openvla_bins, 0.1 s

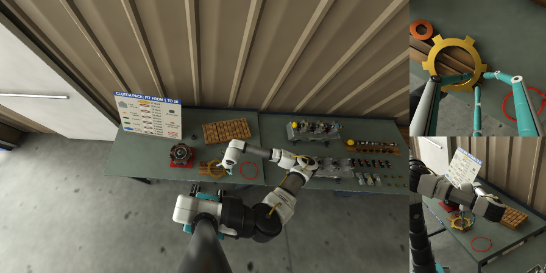R 154 233 1091, 1 42 91, 100 -1 -1, 34, tips 0 -23 199, 20 11 199, -21 12 199. Base. Camera 1115, 0 -42 -91

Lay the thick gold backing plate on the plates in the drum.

123 128 127 128 124 120 69 128 124 128 132 130 128 124 130 128 128 128 128
